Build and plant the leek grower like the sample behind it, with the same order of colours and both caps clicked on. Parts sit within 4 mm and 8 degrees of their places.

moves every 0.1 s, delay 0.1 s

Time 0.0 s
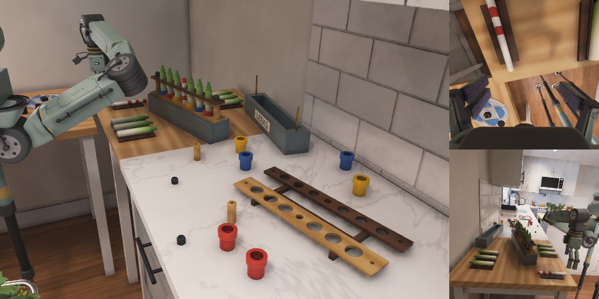C526 R386608592500600500520500402120e431571517

hold
R500497500
R500490500e500491500
R500482500e500482500
R500478500e500477500
R500481500e500480500
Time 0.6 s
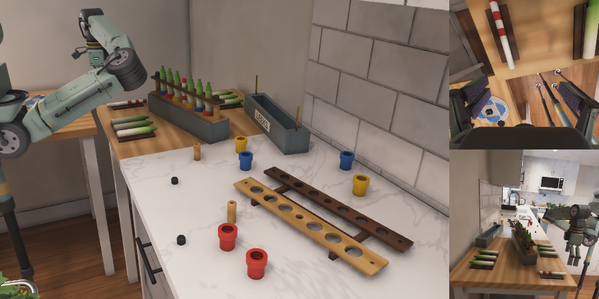C526 R386602592500600500520500402120e431567517

R500485500e501484500
Re501491500
hold
hold
hold
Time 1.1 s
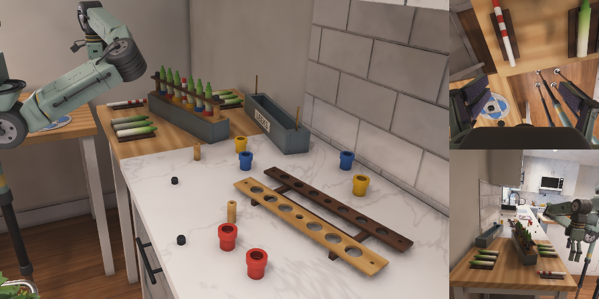C526 R386597592500600500520500402120e431560517

R500499500
R501499499500500500460
R507500492500500500460
R514501482500500500460
R523502471500502500462
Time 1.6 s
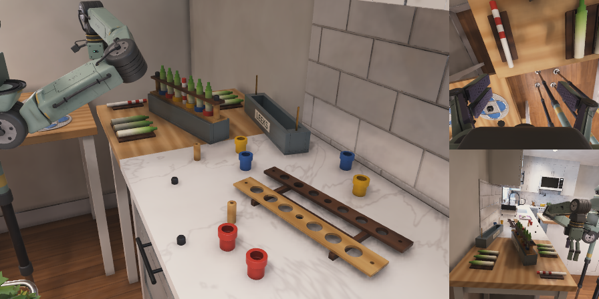C526 R388597589500600500520500402113e432560515

R530502464500503500500
R532503460500505500500
R533502458499507500500
R532502460499508500500
R533503460499508500500e496496445
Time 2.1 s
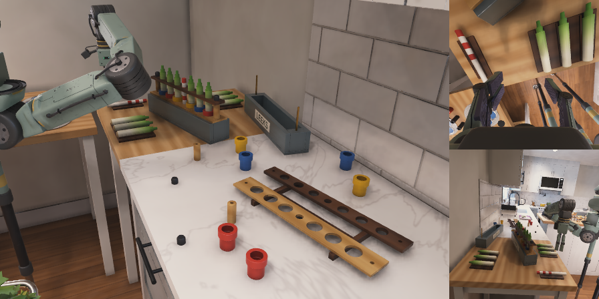C526 R404598569500600501512501401078e438565493

R533503459499508500500e492495444
R533502459499508500500e493504450
R532502460500507500500e489503452
R533503460500508500500e484498452
R533502459499508500500e484501456
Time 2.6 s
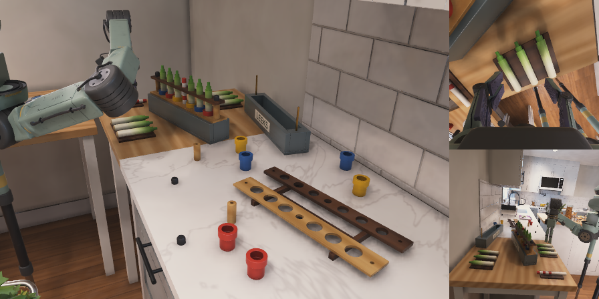C526 R422600548500600501497501400078e435566464

R533502459499508500500e481499459
R533503460499508500500e477495461
R533502460499508499500e479499466
R532502460500507499500e484508471
R532503460500507500500e481502473
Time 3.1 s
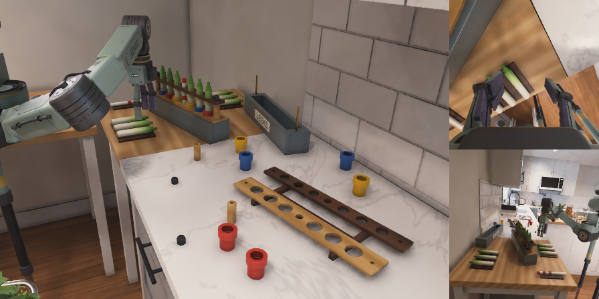C526 R440601526500600500482500402078e425566442

R529503464500507500500e479493478
R525501469499506499500e483494484
R520501476499505499500
R514501483
R507501491500502500500
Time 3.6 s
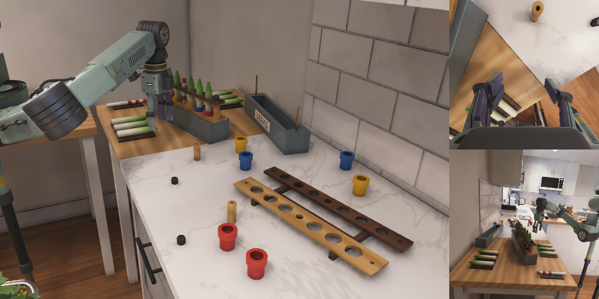C526 R454602509500600500472500404078e416566431

R502500497
hold
hold
B504501498
B514503492
B528505484
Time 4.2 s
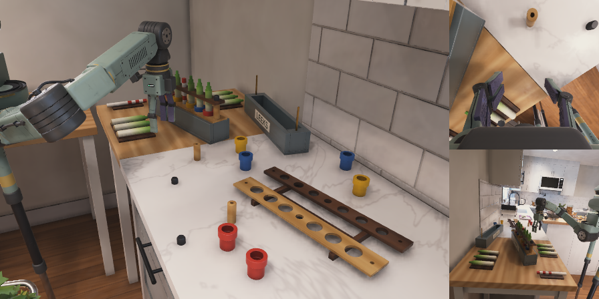C526 R455602507500600500470500404078e416567430

B542507477
B553509472
B557510470
B558510468
B553509471
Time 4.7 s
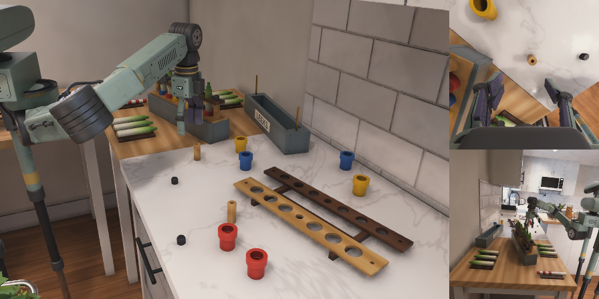C526 R478602502500600500462500407078e432567428

B544508476
B530506483
B515503490
hold
hold
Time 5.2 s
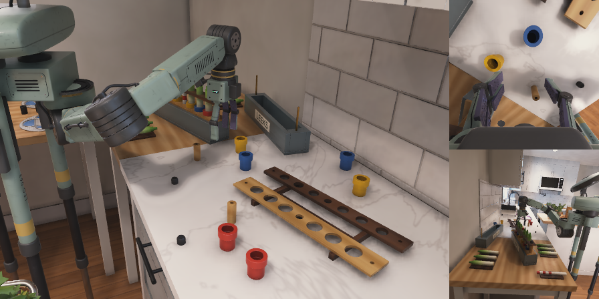C526 R500603495499600500455500411078e448567425

hold
hold
hold
hold
R505500490500502500500
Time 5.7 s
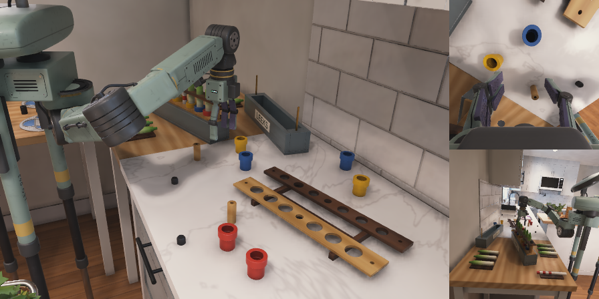C526 R499603495500600500455500411078e447567425

R512501479500503500500
R518502467500505500500
R523503459500507500500e490503492
R526503455500508500500e485492494
R526502455500508500500e487490496
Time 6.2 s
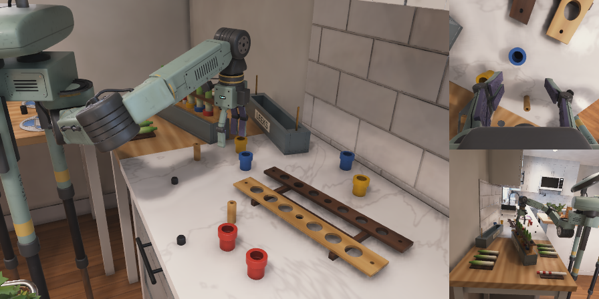C526 R506603482500600500449500414078e444569422

R526501454499508499500
R526502454499508499500
R526503454499508499500
R525503455499508499500
R526502455500508500500
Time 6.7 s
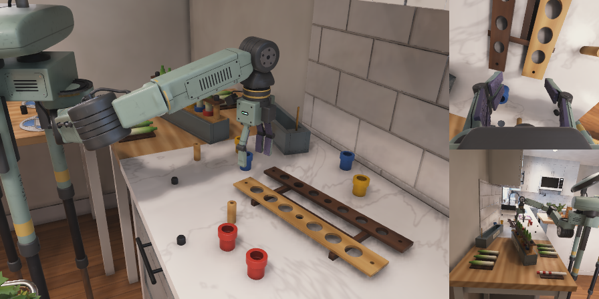C526 R520605457500600500436500423078e441568421

R526503455500507500500
R527503454499507499500
R526503455499508499500
R524502460499507499500
R521503465499506499500
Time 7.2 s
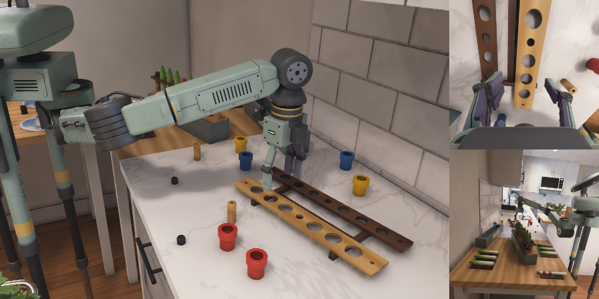C526 R534606433499600501426500433078e448570424

R516502474499505499500
R512502480
R507501490499501500500
R503500498499501500500
hold
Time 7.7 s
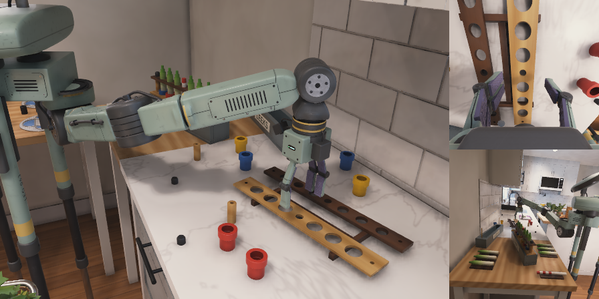C526 R542607419499600501421500438078e456571431

hold
R501510501
R502519502500500499492
R502524501
R501521500500500500486
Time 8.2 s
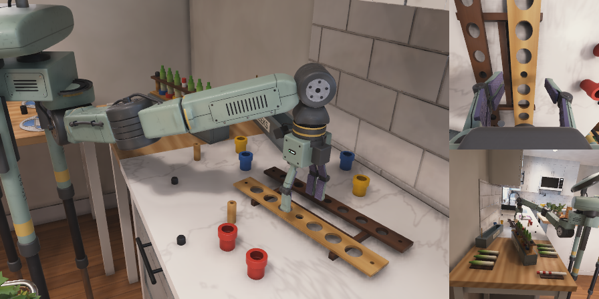C526 R542611420500600500421500439078e455573429

R500516500
R500512500
R500506500
hold
hold
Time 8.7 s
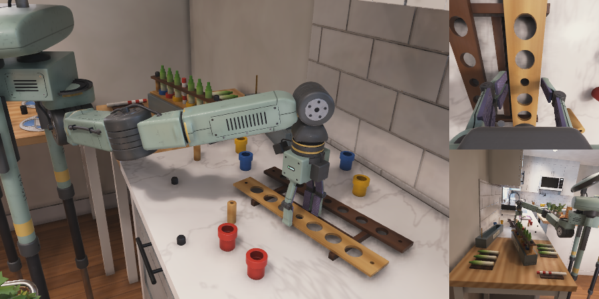C526 R542619420500600500421500439064e454577427

R500500500500500500484
hold
hold
hold
hold
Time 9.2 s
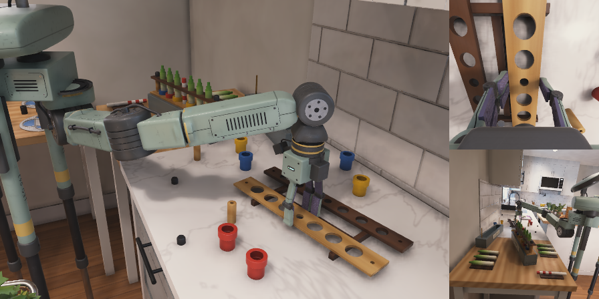C526 R542619420500600500421500439058e454577427

hold
hold
hold
R500493500
R499484503
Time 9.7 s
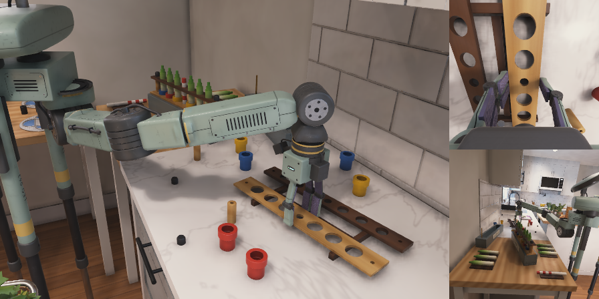C526 R542619420500600500421500439057e454577427

R497475514
R495472526
R493473538499502499500
R492477545497504498500
R493480549497505498500
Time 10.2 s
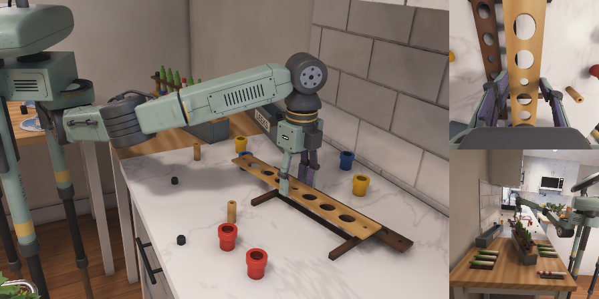C526 R540606433502600498420500441057e453570428

R494481552498506498500
R494483553498506499500
R494485553498506499500
R495486553498506499500
R495487553498505499500
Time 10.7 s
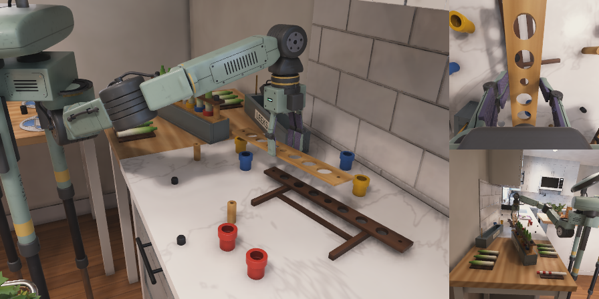C526 R537597461505600492413500450057e453563432

R495487552499505499500
R496487554500505499500
R497488553500505500500
R497488554500505501500
R497489553501505501500
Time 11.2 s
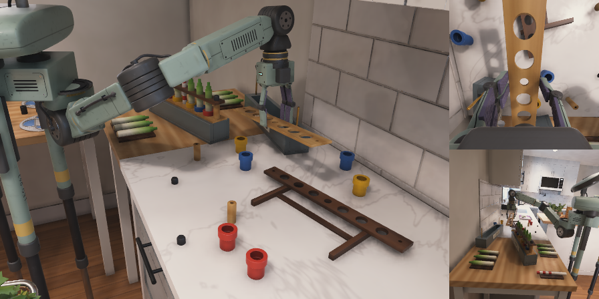C526 R534590489505599490409500459057e460556444

R498489554502505500500
R499490553503505500500
R501490554504504501500
R502491555504504501500
R504493555504504501500
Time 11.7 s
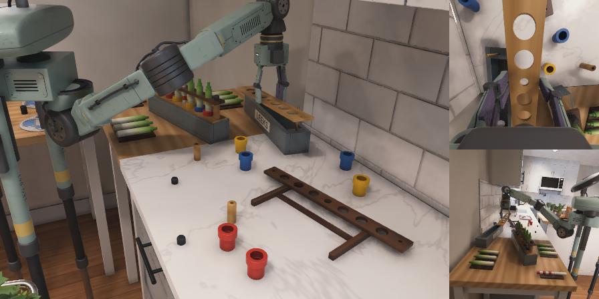C526 R534584518502600494406500467057e469553462

R506495554504504501500
R509497552504504501500
R512500548
R513503541501501499500
R513506529
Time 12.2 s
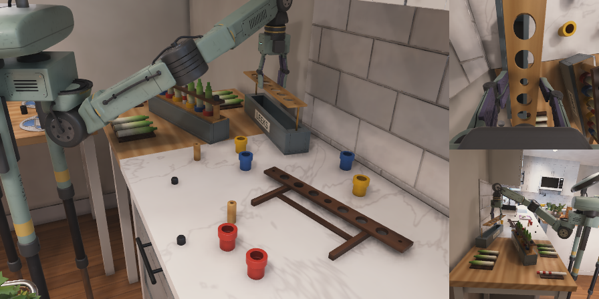C526 R538583546499600499404499473057e476554488

R512508518
R507506508
R503502502
hold
hold
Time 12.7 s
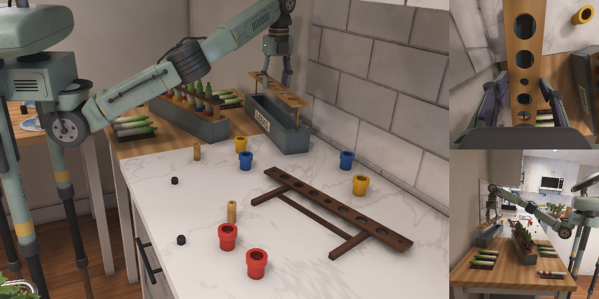C526 R542585553501600500404500473057e477557499

R500501500
R500502499
R500503499
R500504500
R500504500
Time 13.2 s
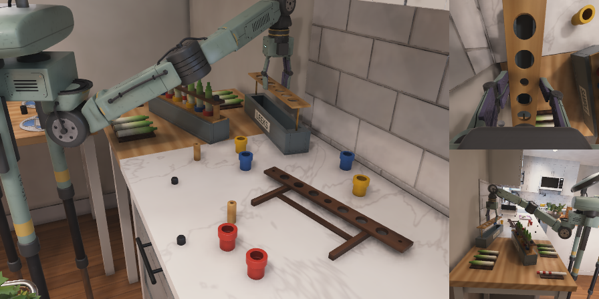C526 R542586553501600500404501473057e477557499

R500504500
hold
hold
hold
hold
R500506500
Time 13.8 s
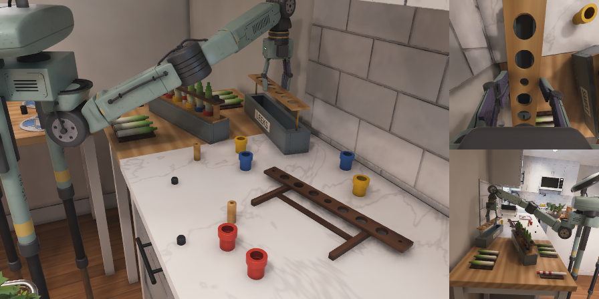C526 R542588553501600500404500473057e478558498

R500513500
R500519500
R500521500
R500523500
R500523499
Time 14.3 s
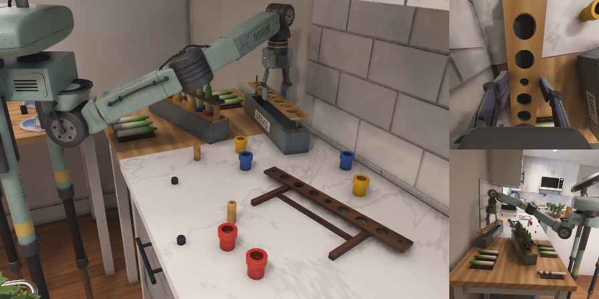C526 R542596553501600499404500473057e479561494

R500520500
R500515500
R500509500
R500505500
R500502500
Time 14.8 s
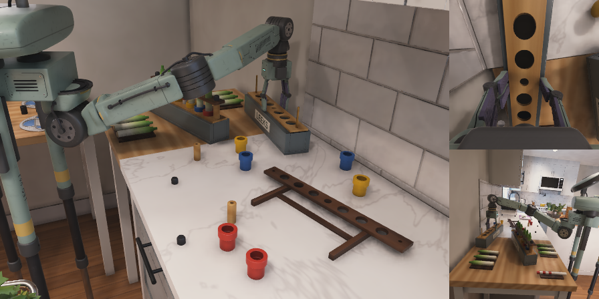C526 R542605553501600500404500473057e481565490

hold
hold
R500500500500500500510
hold
hold
R500499500
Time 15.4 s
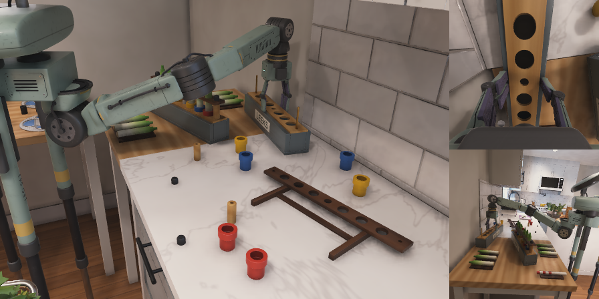C526 R542605553500600500404500473065e481565490

hold
hold
hold
R500489500
R498478496
